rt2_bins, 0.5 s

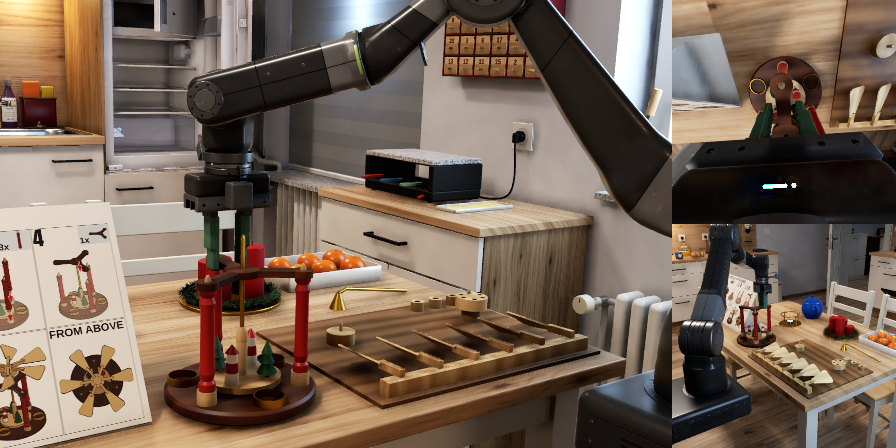R 553 419 188, 0 0 -100, 0 -100 0, 32. Base. Camera -440 918 449, 81 -56 -18, -56 -83 3

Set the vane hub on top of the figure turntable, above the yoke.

0 134 67 176 128 127 128 155 128 128 128
